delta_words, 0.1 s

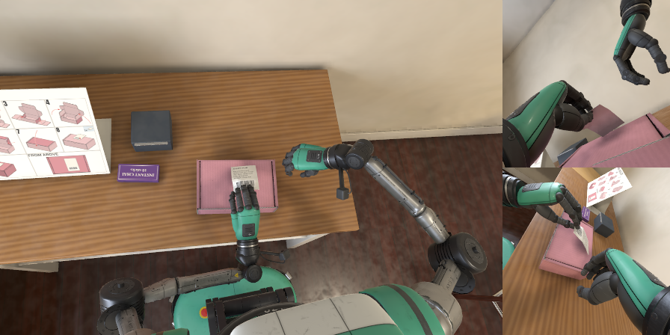R 257 955 313, 0 100 1, -98 0 22, 21, tips 15 29 124, 21 65 126, 4 65 125, -13 66 122, -28 67 109. L 111 958 257, -10 34 94, 4 94 -33, 0, tips 15 -42 123, 21 -52 125, 3 -52 125, -12 -48 121, -27 -50 109. Base. Camera 1105, 12 94 32, 99 -13 0

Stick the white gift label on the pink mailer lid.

R right 0 close 1t500500500m500499499r500501500l500500500 L right 1 down 11 near 3 tipnear 2t501487495i499509496m501505497r500500500l500500500 B500500500
